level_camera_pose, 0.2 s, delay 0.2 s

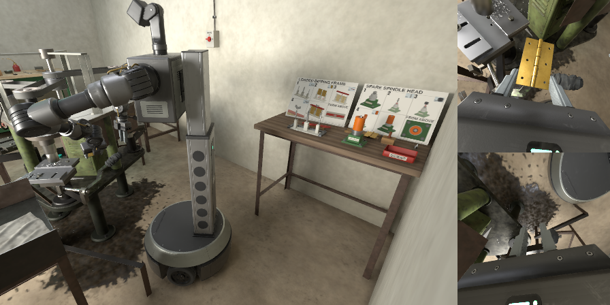R -656 574 1339, -7 99 -11, 85 1 -53, 26. L -741 575 1141, -45 75 49, 73 0 68, 62. Base. Camera 1330, 0 44 90, 100 0 0
R336643585493599489585501447026 L315644535455575549573500568062 B500500500

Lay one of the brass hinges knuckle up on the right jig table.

R337645586492599488583500445026 L306651533441574532547500588057
